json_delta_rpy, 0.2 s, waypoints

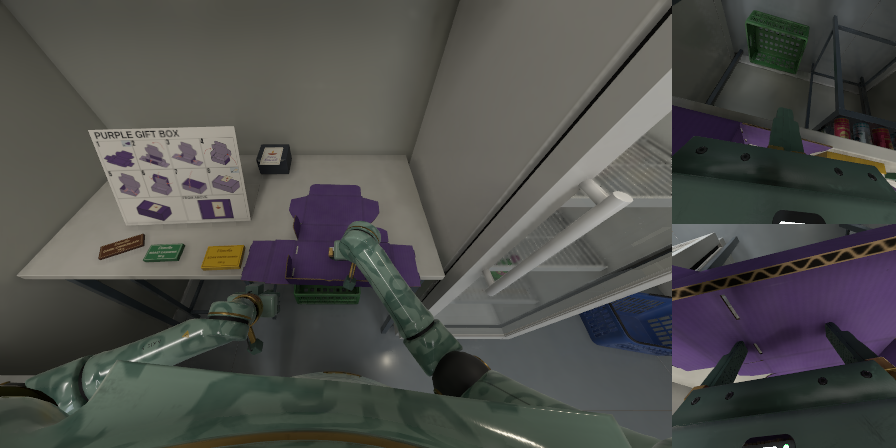R 458 -13 878, 39 3 -92, -9 100 0, 110. L 329 215 852, 57 -1 -82, -6 100 -6, 0. Base. Head 5 52. Camera 110 7 1466, 62 6 -78, 9 -100 0

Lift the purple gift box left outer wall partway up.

{"right": {"position": {"x": -3.4, "y": -0.4, "z": -14.1}, "rotation": {"roll": -0.2, "pitch": 1.6, "yaw": 0.6}}, "left": {"position": {"x": 1.3, "y": 0.1, "z": -0.8}, "rotation": {"roll": 0.0, "pitch": 0.1, "yaw": -0.1}}, "base": {"forward": -0.1, "left": -0.1, "turn_left": 0.0}, "head": {"pan": 0.1, "tilt": 0.0}}
